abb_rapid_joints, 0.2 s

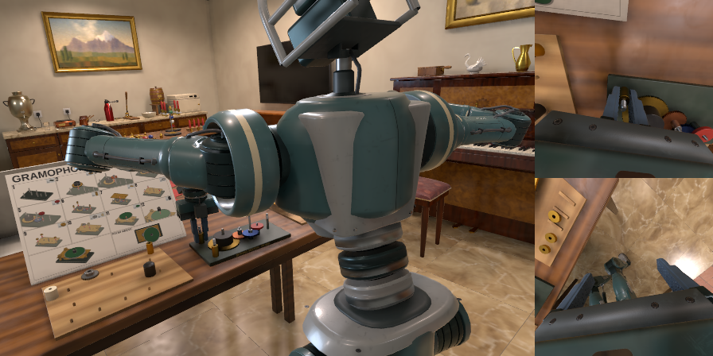R joints 132 99 -117 136 -83 105 -111, 268 -370 975, -1 0 -100, -50 -86 0, 110. L joints 97 43 -117 106 89 -68 62, 439 197 833, 0 1 -100, 1 -100 -1, 16. Torso joints 360. Base. Camera -481 416 1272, 86 -42 -28, -46 -89 -6
T_ROB_R: MoveAbsJ [131.6,99.2,-117.1,135.9,-83.5,104.6,-110.7], vmax, fine, tool0;
T_ROB_R: g_MoveTo 110.0;
T_ROB_L: MoveAbsJ [97.1,43.4,-116.6,105.7,88.7,-67.9,61.7], vmax, fine, tool0;
T_ROB_L: g_MoveTo 16.2;
Set_torso [360.2];
Set_base [0.0,0.0,0.0];

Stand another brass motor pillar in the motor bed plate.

T_ROB_L: MoveAbsJ [97.0,43.4,-116.7,105.6,88.8,-67.8,61.7], vmax, fine, tool0;
T_ROB_L: g_MoveTo 27.2;
Set_base [-0.1,0.1,0.0];
